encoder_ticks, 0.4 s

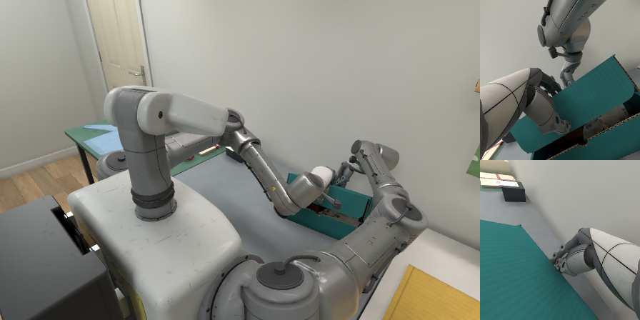R joints 77 26 -58 52 95 -59 -1, 811 -21 80, -25 24 -94, 75 66 -4, 0, tips 20 59 129, 31 55 136, 6 47 132, -11 55 131. L joints 89 27 -95 114 25 -105 121, 648 -42 154, 48 10 -87, -85 -17 -49, 63, tips 12 -11 134, 25 -90 135, 7 -90 135, -11 -90 132. Torso joints 641. Base. Camera -110 -346 724, 63 59 -51, 69 -73 1
2922,2340,1384,2636,3132,1377,2032,0,20,59,129,31,55,136,6,47,132,-11,55,131,3059,2353,969,3350,2328,856,3419,63,12,-11,134,25,-90,135,7,-90,135,-11,-90,132,641,0,0,2048

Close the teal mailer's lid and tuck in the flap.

2923,2341,1384,2637,3132,1375,2032,0,21,75,120,21,37,128,6,42,130,-11,51,131,3039,2329,914,3325,2266,849,3457,48,13,-16,134,25,-89,135,7,-89,135,-11,-89,132,640,0,0,2048
